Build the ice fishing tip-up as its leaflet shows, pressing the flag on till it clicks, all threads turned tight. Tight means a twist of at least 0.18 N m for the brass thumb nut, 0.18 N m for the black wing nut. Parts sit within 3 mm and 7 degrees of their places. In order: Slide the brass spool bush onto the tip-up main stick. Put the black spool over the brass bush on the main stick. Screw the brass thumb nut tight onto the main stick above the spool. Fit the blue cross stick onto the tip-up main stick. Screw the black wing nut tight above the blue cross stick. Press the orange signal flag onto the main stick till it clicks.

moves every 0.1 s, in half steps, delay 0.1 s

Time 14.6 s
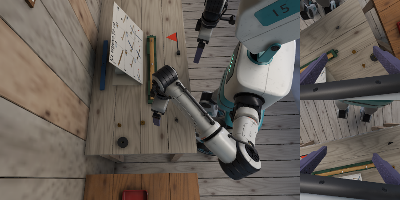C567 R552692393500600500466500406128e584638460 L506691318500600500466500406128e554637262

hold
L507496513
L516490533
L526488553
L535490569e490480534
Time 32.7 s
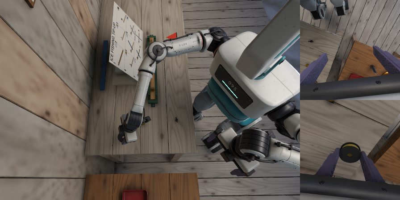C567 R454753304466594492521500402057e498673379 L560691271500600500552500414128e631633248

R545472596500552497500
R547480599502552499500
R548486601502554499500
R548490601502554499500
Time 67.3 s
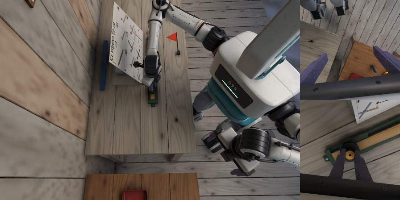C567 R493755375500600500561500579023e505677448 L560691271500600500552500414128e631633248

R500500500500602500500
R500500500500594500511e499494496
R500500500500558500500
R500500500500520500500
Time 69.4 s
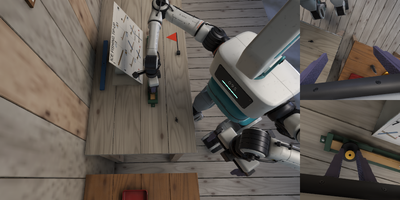C567 R493755375500600500471500596034e505678448 L560691271500600500552500414128e631633248

R500500500500398500500
R500500500500398500500
R500500500500398500500e500500500
R500500500500398500500
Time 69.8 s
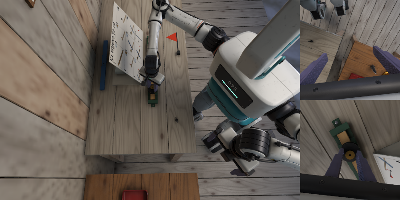C567 R493755375500600500412500547034e505679448 L560691271500600500552500414128e631633248

R500500500500398500500
R501500502502398499500
R500500500502398499500e499496498
R500500500499398498500
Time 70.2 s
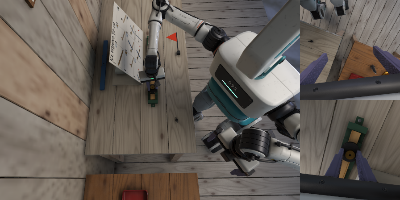C567 R493755375500600500404500471034e505679448 L560691271500600500552500414128e631633248

R500500500499396498500
R500500500500398500500
R500500500500398500500e500496500
R500500500500398500500
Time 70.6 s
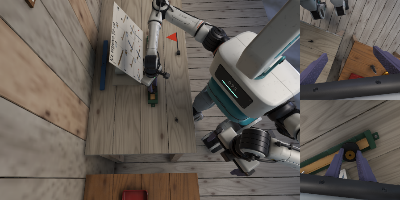C567 R493755375500600500453500412034e505679449 L560691271500600500552500414128e631633248

R500500500500404500500
R500500500500442500500
R500500500500480500500
hold
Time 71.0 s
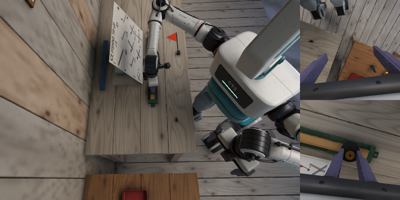C567 R493755375500600500515500401034e505679449 L560691271500600500552500414128e631633248

R500500500500502500466
hold
R500500500500500500500
hold
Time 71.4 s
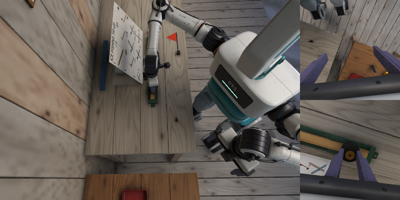C567 R493755375500600500516500401034e505679449 L560691271500600500552500414128e631633248

hold
hold
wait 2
R500500500500544500500
R500500500500588500500e501494502
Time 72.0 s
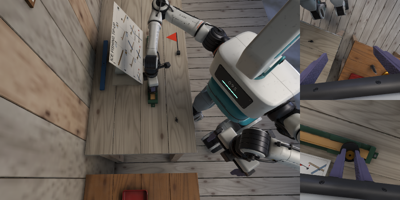C567 R493755375500600500517500401023e505679449 L560691271500600500552500414128e631633248

R500500500500602500500
R500500500500604500500
R500500500500604500500
R500500500500604500500e499496496
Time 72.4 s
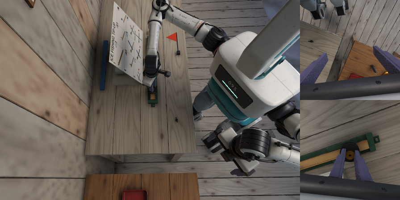C567 R493755375500600500447500415023e505679449 L560691271500600500552500414128e631633248

R500500500500604500500
R500500500500604500500
R500500500500604500500
R500500500500604500500e499494496
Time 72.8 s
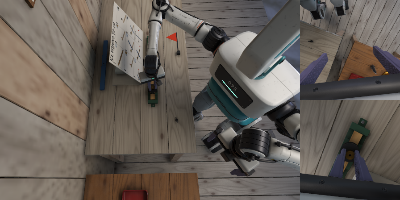C567 R493755375500600500402500479023e505679449 L560691271500600500552500414128e631633248

R500500500502604499500
R501500502502604499500
R501500502500604500500
R500500500500604500500e501496502
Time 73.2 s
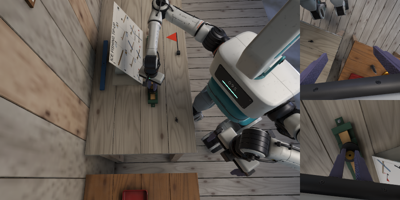C567 R493755375500600500417500555023e505678448 L560691271500600500552500414128e631633248

R500500500500604500500
R500500500500604500500
R500500500500604500500
R500500500500604500500e499494496
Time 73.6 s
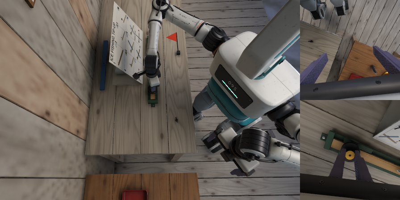C567 R493755375500600500481500598023e505678449 L560691271500600500552500414128e631633248

R500500500500604500500
R500500500500604500500
R500500500500604500500
R499500498500596500500e500494500
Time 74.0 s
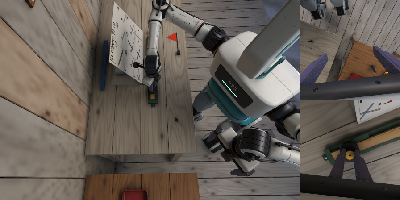C567 R493755375500600500557500582023e505678448 L560691271500600500552500414128e631633248

R500500500500560500500
R500500500500524500500
R502500499
hold
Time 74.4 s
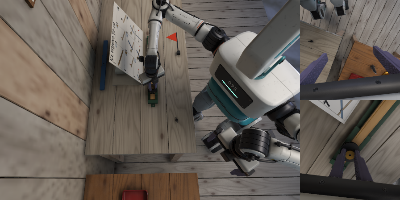C567 R493755375500600500587500549023e505677448 L560691271500600500552500414128e631633248

R502500499500502500520
hold
hold
hold
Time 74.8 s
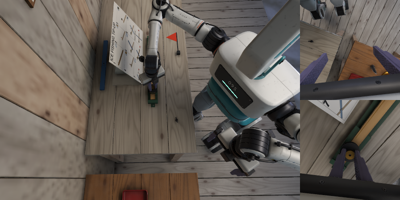C567 R493755375499600500588501548023e505677448 L560691271500600500552500414128e631633248

hold
hold
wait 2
R500464500
R500432500
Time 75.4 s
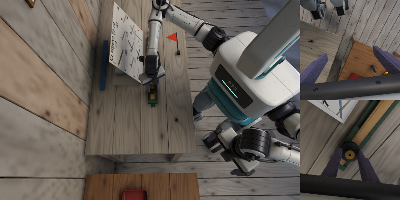C567 R493755375500600500588500548043e505677448 L560691271500600500552500414128e631633248

R500448500
hold
hold
hold
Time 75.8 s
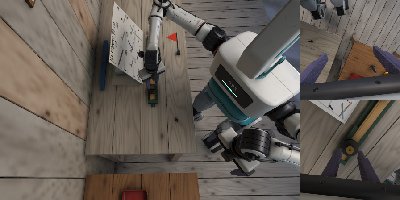C567 R493746375499600500588501548043e506675449 L560691271500600500552500414128e631633248

B500500501
B500500509
B500500525
L502500499 B500500541
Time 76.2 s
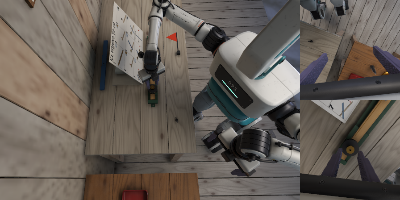C567 R493746374500600500587501549043e505675448 L561691271500600500553500415128e632633248

R500498497 B500500554
L502500499 B500500562
L502500499 B500500565
B500500562
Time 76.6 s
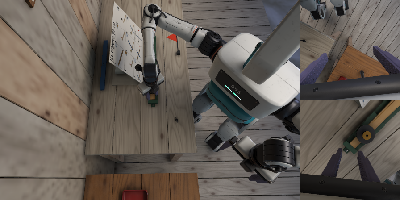C567 R493746355500600500579500562043e493675430 L576691264500600500565500424128e650633253

B500500555
B500500543
L498500501 B500500527
hold
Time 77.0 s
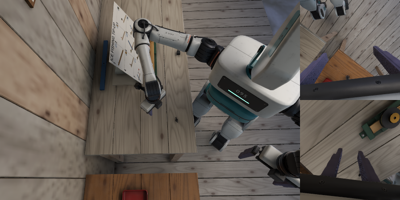C567 R496746335500600500567500574043e483675409 L593691259500600500577500436128e668633261

R500502503 L497500502
hold
hold
hold
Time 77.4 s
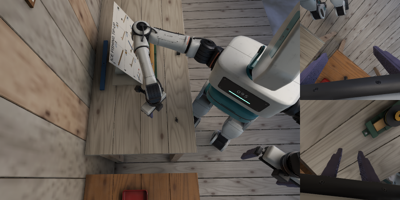C567 R496746333500600500566500575043e482675407 L594691259500600500578500438128e669633262

R478500511499480496503
R453502524499460491500
R433502536499444488500
R421502545499430488500
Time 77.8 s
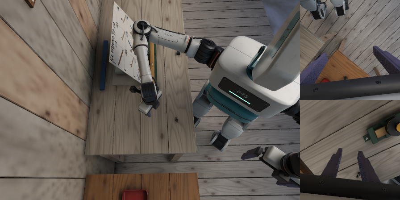C567 R491746336503600500554499584043e483677411 L594691259500600500578500438128e669633262

R416504548501426487500
R415504549504426485500
R413504550507424485500
R413506550507424490500e491490470
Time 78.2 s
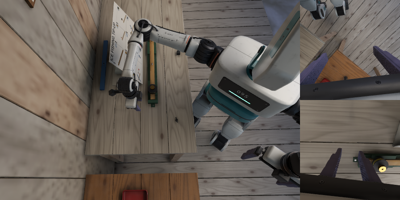C567 R473747346514599505502495600046e484680415 L594691259500600500578500438128e669633262

R410506550509424491500
R409504551511424492500
R409506551514426495500
R406508551515426497500
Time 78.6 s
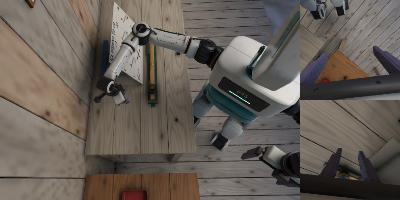C567 R453748357516597520447492584046e482679408 L594691259500600500578500438128e669633262

R404508552516424498500
R403510550517424500500
R402510549516426501500
R404512545515428504500e501496494
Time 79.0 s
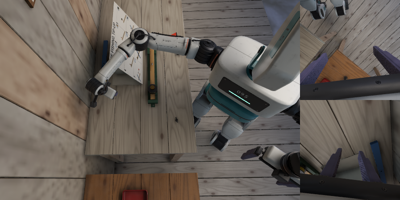C567 R432750368503593536410487542046e480679400 L594691259500600500578500438128e669633262

R423514533512442506500e501500504
R448514520509460506500e501506509
R473512510505476504500e501506509
R490508503e502502506
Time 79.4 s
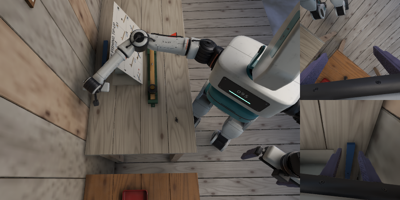C567 R416753376485590541401483499046e480680399 L594691259500600500578500438128e669632262

Re501498502
R499500498500498500500
hold
hold
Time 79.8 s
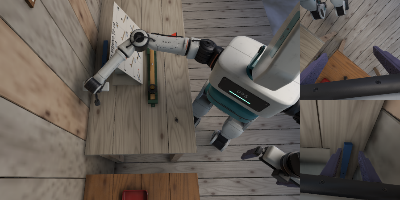C567 R415754377482589541402483494046e480680400 L594691259500600500578500438128e669633262

hold
R500512510500502500500
R499522523500504500500
R498526528500504500500
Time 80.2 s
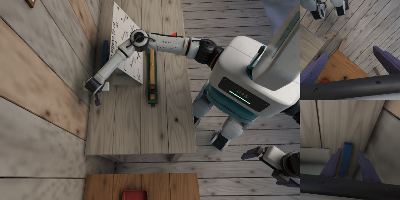C567 R415756378483589541402483495046e480680400 L594691259500600500578500438128e669633262

R499526526
R501528522500502500500
R500528517
R499524508
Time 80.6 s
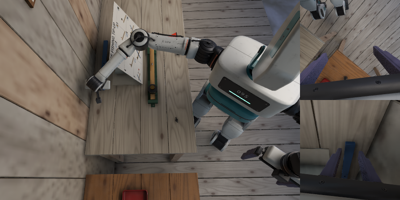C567 R414762383484589542401483497046e480683403 L594691259500600500578500438128e669633262

R499518506
R500510503
R500504500
R500502500
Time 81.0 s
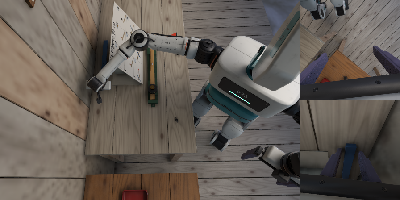C567 R414765385484589542401483497046e480684403 L594691259500600500578500438128e669633262

hold
R500500500500500500460
R500500500500500500460
R500500500500500500460
hold
R500500500500500500462
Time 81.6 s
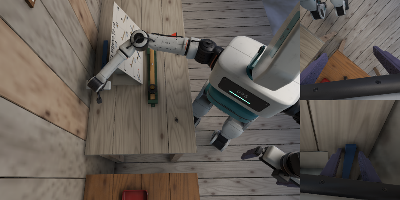C567 R414765384483589542401483497038e480684403 L594691259500600500578500438128e669633262

hold
hold
hold
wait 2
R501498487
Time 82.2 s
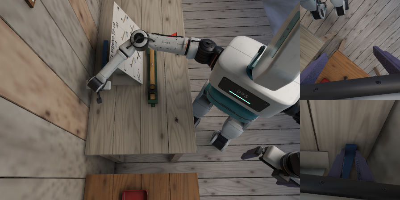C567 R414765385483589542401483497028e480684403 L594691259500600500578500438128e669633262

R500496473
R501496457
R503496446501498502500
R505498432
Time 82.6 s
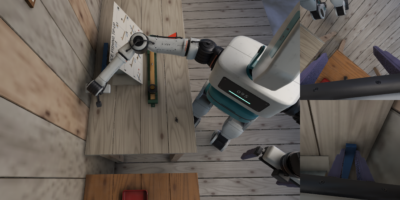C567 R415765377484589542401483497027e480684399 L594691259500600500578500438128e669633262

R508498423500496500500
R515500418500494500500
R520500419498492501500
R526500420498490501500
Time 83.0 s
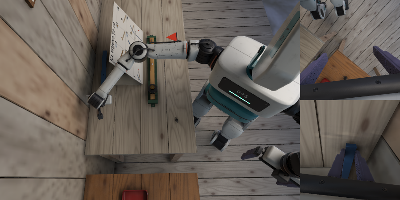C567 R417765360482589542402483493027e479685387 L594691259500600500578500438128e669633262

R530500422498490501500
R535500423500488500500
R541500424499486498500e505490459
R548500426499484498500
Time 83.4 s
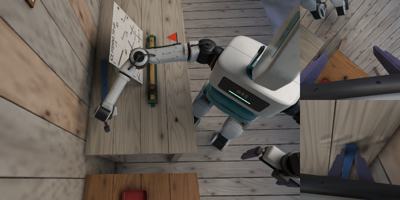C567 R425764343478589539403482485027e480684378 L594691259500600500578500438128e669633262

R552498428500482500500
R558500433500480500500
R563500437500478500500
R567500442499476498500
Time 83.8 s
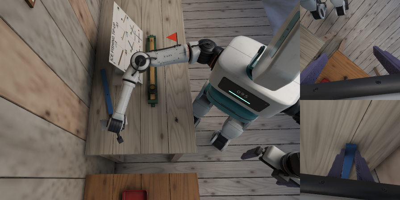C567 R437764328472589536406482471027e481682371 L594691259500600500578500438128e669633262

R572500446499476498500
R577500452499474498500
R580500460500470500500
R579500470500470500500
